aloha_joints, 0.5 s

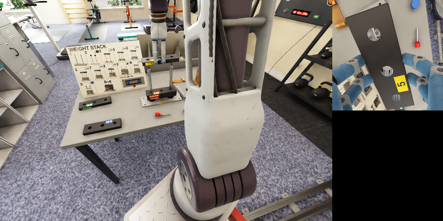R joints 26 18 95 0 68 -165, 773 -235 1066, -1 0 -100, -75 66 1, 54, tips 18 -41 146, 18 29 146, -18 39 147, -18 -31 146. Torso joints 356. Base. Head -41 46. Camera 292 138 1328, 53 -45 -72, -65 -76 0
[0.459, 0.313, 1.658, -0.007, 1.184, -2.877, 0.42, 0.018, -0.041, 0.146, 0.018, 0.029, 0.146, -0.018, 0.039, 0.147, -0.018, -0.031, 0.146, 0.356, 0.000, 0.000, 0.000, -0.707, 0.804]

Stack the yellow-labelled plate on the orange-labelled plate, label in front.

[0.464, 0.309, 1.712, 0.007, 1.104, -2.903, 0.31, 0.018, -0.012, 0.139, 0.018, -0.015, 0.124, -0.018, -0.005, 0.131, -0.018, 0.014, 0.124, 0.356, 0.000, 0.000, 0.000, -0.706, 0.805]
